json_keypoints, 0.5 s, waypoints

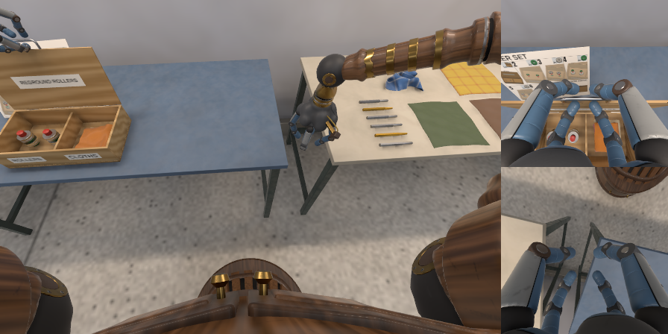R 603 -254 149, 0 0 -100, 51 86 0, 55, tips 0 -37 179, 37 0 179, 0 37 179, -37 0 179. L 930 756 371, 63 0 -78, 55 -71 45, 34, tips 0 26 179, 27 0 179, 0 -27 179, -27 0 179. Base. Camera 106 -2 793, 51 -4 -86, -7 -100 0
{"right": {"points": [602.9, -254.2, 268.9, 583.8, -286.4, 148.9, 622.2, -222.2, 148.9], "thumb": [0.0, -37.0, 178.7], "index": [36.8, 0.0, 178.6], "middle": [-0.1, 37.4, 178.8], "ring": [-37.4, 0.1, 178.8]}, "left": {"points": [854.3, 756.1, 463.6, 944.8, 737.5, 382.5, 915.3, 775.3, 358.6], "thumb": [0.0, 26.4, 178.8], "index": [27.0, 0.0, 178.8], "middle": [0.2, -26.8, 178.9], "ring": [-26.9, 0.1, 179.0]}, "base": [0.0, 0.0, 0.000]}

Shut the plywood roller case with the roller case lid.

{"right": {"points": [603.1, -255.5, 268.5, 584.0, -287.3, 148.5, 622.3, -223.3, 148.6], "thumb": [0.0, -37.1, 178.7], "index": [36.9, 0.0, 178.5], "middle": [-0.1, 36.8, 178.8], "ring": [-36.8, 0.1, 178.8]}, "left": {"points": [856.1, 756.3, 460.8, 943.4, 742.0, 377.1, 920.3, 771.5, 358.4], "thumb": [0.0, 20.5, 178.7], "index": [20.7, 0.0, 178.7], "middle": [0.3, -20.4, 178.8], "ring": [-20.4, 0.1, 179.0]}, "base": [-0.5, 0.1, 0.000]}
